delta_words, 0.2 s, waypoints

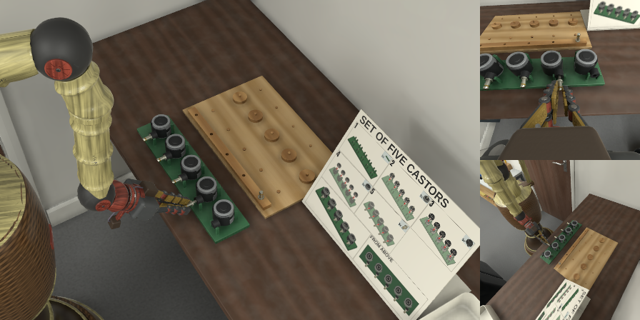R -154 1451 1052, 61 71 37, 52 0 -86, 9. Base. Camera 1491, 0 77 64, 100 1 0

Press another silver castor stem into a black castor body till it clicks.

R right 10 up 1 away 6 close 9 B500500500
